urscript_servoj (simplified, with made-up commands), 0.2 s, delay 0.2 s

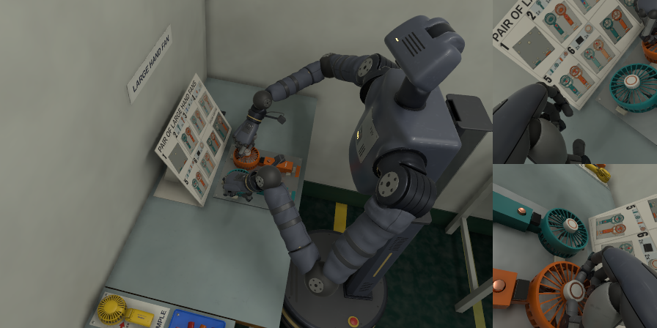R joints 26 57 -49 104 76 -46 -32, 458 -219 51, 2 3 -100, 50 87 3, 13, tips 17 27 107, 17 65 108, 7 45 63, -10 43 56, -22 41 51. L joints 25 22 -42 119 22 -83 22, 470 43 137, 3 -2 -100, -87 50 -3, 21, tips 17 -22 107, 17 -72 108, 6 -43 74, -10 -40 66, -21 -39 60. Torso joints 749. Base. Camera 439 779 1169, 1 -64 -76, -100 -8 6
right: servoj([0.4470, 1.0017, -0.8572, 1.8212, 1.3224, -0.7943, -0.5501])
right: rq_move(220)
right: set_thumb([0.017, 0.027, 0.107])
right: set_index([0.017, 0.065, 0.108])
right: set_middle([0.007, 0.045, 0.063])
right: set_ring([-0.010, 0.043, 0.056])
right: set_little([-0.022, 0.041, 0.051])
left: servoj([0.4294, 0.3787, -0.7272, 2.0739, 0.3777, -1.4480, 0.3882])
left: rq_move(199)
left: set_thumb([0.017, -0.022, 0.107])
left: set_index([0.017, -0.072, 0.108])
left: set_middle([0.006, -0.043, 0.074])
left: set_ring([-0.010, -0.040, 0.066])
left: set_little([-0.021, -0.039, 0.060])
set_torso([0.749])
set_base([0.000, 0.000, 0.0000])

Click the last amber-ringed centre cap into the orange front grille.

right: servoj([0.4378, 0.9915, -0.8625, 1.8037, 1.3203, -0.7812, -0.5649])
right: rq_move(255)
right: set_thumb([0.018, 0.038, 0.102])
right: set_index([0.020, 0.052, 0.102])
right: set_little([-0.021, 0.041, 0.051])
left: servoj([0.4297, 0.3786, -0.7271, 2.0726, 0.3782, -1.4473, 0.3877])
left: rq_move(198)
left: set_thumb([0.016, -0.022, 0.106])
left: set_index([0.016, -0.073, 0.108])
left: set_middle([0.007, -0.043, 0.074])
left: set_little([-0.021, -0.039, 0.059])
